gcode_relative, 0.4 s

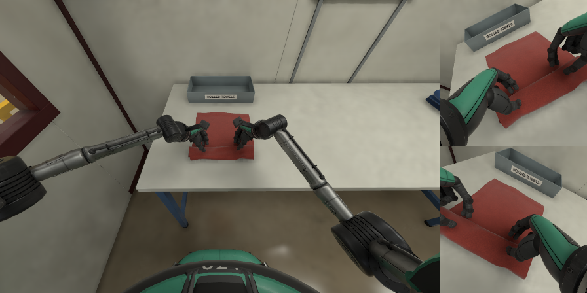R 544 -78 837, -8 30 -95, 100 7 -6, 23, tips 15 28 124, 24 66 125, 6 65 125, -10 40 66, -21 39 59. L 534 67 837, -7 -31 -95, -99 9 5, 23, tips 15 -28 125, 24 -66 125, 6 -66 125, -10 -40 66, -21 -39 59. Base. Head 0 46. Camera 114 0 1340, 64 0 -77, 0 -100 0

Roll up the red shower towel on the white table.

T1 G91 G1 X-3.7 Y0.0 Z-8.1 A0.0 B0.0 C0.0 S22.8
T2 G91 G1 X0.6 Y0.1 Z-8.2 A0.0 B0.0 C0.0 S23.3
